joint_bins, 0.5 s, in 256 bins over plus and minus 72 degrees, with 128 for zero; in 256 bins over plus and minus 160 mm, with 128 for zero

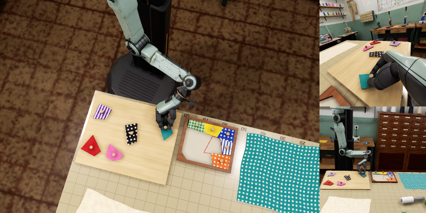R joints -76 4 98 -57 -101 143, 391 368 36, 63 32 -71, 46 -89 0, 1, tips 20 42 149, 21 71 150, 8 52 89, -13 48 80. Torso joints 721. Camera 655 457 1411, -24 -11 -96, -45 90 1

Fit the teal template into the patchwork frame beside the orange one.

128 129 135 127 126 120 1 128 131 127 128 126 127 128 128 125 128 128 124 128
